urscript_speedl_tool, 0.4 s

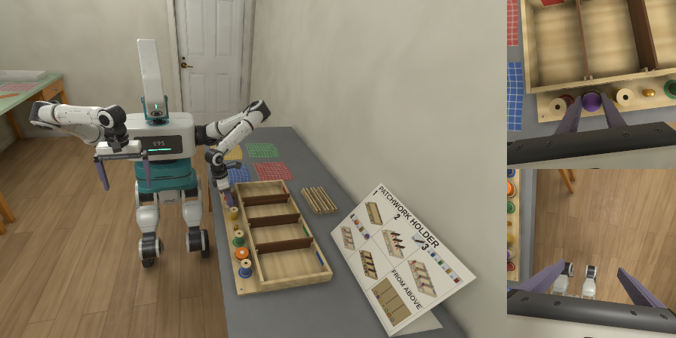R -414 578 759, 0 100 0, -97 0 -25, 128. L -47 775 922, 29 96 7, 22 0 -98, 45. Base. Camera 803, 4 53 84, 100 -7 0

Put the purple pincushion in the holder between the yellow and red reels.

speedl(in_tool([0.000, 0.000, 0.000, 0.00, 0.00, 0.00]), a=5) # right
rq_move(0) # right
speedl(in_tool([-0.003, 0.001, 0.012, 0.00, 0.00, 0.00]), a=5) # left
rq_move(175) # left
set_base([0.000, 0.000, 0.000])
